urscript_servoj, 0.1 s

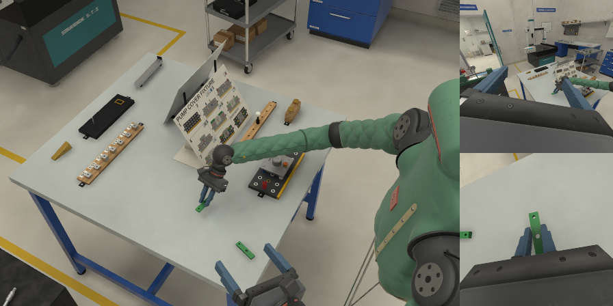R joints 20 42 -28 101 -113 65 -34, 767 -269 61, 32 53 -79, 86 -50 1, 19. L joints 30 45 22 142 -89 71 -8, 526 307 693, 65 -76 -7, -74 -61 -30, 110. Torso joints 887. Base. Camera 469 743 1491, 12 -66 -74, -99 -15 -3
servoj([0.3572, 0.7415, -0.4935, 1.7681, -1.9736, 1.1399, -0.5978]) # right
rq_move(211) # right
servoj([0.5199, 0.7806, 0.3915, 2.4787, -1.5543, 1.2458, -0.1463]) # left
rq_move(0) # left
set_torso([0.887])
set_base([0.000, 0.000, 0.0000])

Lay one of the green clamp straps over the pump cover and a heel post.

servoj([0.2714, 0.8277, -0.4396, 1.8492, -1.9001, 1.1345, -0.6481]) # right
rq_move(255) # right
servoj([0.5221, 0.7817, 0.3892, 2.4773, -1.5551, 1.2457, -0.1455]) # left
set_base([0.000, 0.000, -0.0005])
